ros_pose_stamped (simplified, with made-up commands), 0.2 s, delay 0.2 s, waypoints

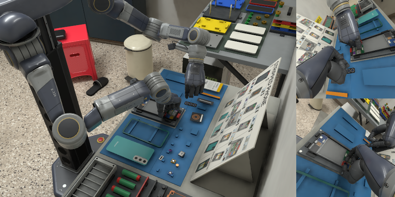R 460 14 19, -1 -13 -99, 5 99 -13, 3, tips 18 33 106, 19 58 108, 6 45 62, -10 43 56, -22 42 51. L 512 122 49, -6 -8 -99, -35 94 -5, 0, tips 21 -44 80, 17 -48 124, 6 -43 74, -10 -40 66, -22 -39 60. Base. Camera 798 -706 834, -36 64 -67, 89 46 -5
right_pose: {position: {x: 0.4602, y: 0.0143, z: 0.0187}, orientation: {x: -0.026, y: -0.998, z: 0.064, w: 0.001}}
right_gripper: {position: 0.0033}
right_thumb: {thumb_x: 0.0178, thumb_y: 0.0335, thumb_z: 0.1065}
right_index: {index_x: 0.0185, index_y: 0.0583, index_z: 0.1077}
right_middle: {middle_x: 0.0065, middle_y: 0.0452, middle_z: 0.0624}
right_ring: {ring_x: -0.0100, ring_y: 0.0429, ring_z: 0.0559}
right_little: {little_x: -0.0220, little_y: 0.0421, little_z: 0.0508}
left_pose: {position: {x: 0.5117, y: 0.1225, z: 0.0491}, orientation: {x: 0.174, y: -0.983, z: 0.034, w: 0.039}}
left_gripper: {position: 0.0000}
left_thumb: {thumb_x: 0.0208, thumb_y: -0.0438, thumb_z: 0.0803}
left_index: {index_x: 0.0172, index_y: -0.0476, index_z: 0.1245}
left_middle: {middle_x: 0.0059, middle_y: -0.0435, middle_z: 0.0744}
left_ring: {ring_x: -0.0102, ring_y: -0.0400, ring_z: 0.0657}
left_little: {little_x: -0.0225, little_y: -0.0389, little_z: 0.0599}
base: {forward: 0.0000, left: 0.0000, turn_left: 0.000}

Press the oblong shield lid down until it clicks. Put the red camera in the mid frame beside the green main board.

right_pose: {position: {x: 0.4606, y: 0.0154, z: 0.0161}, orientation: {x: -0.029, y: -0.998, z: 0.064, w: 0.001}}
right_gripper: {position: 0.0000}
right_thumb: {thumb_x: 0.0181, thumb_y: 0.0385, thumb_z: 0.1042}
right_index: {index_x: 0.0193, index_y: 0.0537, index_z: 0.1056}
right_middle: {middle_x: 0.0065, middle_y: 0.0445, middle_z: 0.0632}
right_ring: {ring_x: -0.0101, ring_y: 0.0431, ring_z: 0.0558}
right_little: {little_x: -0.0217, little_y: 0.0421, little_z: 0.0507}
left_pose: {position: {x: 0.5113, y: 0.1225, z: 0.0494}, orientation: {x: 0.174, y: -0.983, z: 0.034, w: 0.038}}
left_thumb: {thumb_x: 0.0209, thumb_y: -0.0439, thumb_z: 0.0799}
left_index: {index_x: 0.0170, index_y: -0.0470, index_z: 0.1247}
left_middle: {middle_x: 0.0058, middle_y: -0.0434, middle_z: 0.0741}
left_ring: {ring_x: -0.0102, ring_y: -0.0400, ring_z: 0.0656}
left_little: {little_x: -0.0224, little_y: -0.0389, little_z: 0.0598}
base: {forward: -0.0007, left: 0.0002, turn_left: 0.000}
